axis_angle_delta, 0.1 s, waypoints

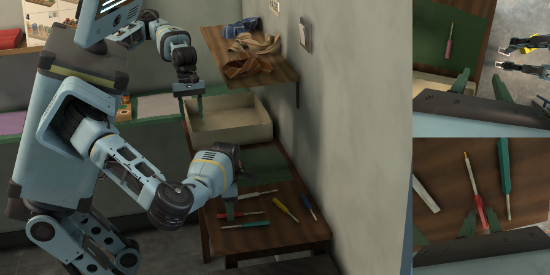R 437 -220 14, 0 0 -100, -7 -100 0, 25. L 376 163 180, 1 -31 -95, -100 -1 -1, 51. Base. Camera 254 -1623 994, 8 89 -45, 99 -13 -8

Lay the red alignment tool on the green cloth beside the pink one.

right position: 0.0 0.1 0.0; rotation: 0.99 -0.10 0.02 0.4; gripper: 2.0
left position: 0.0 -0.1 0.0
base: 0.0 0.0 0.0
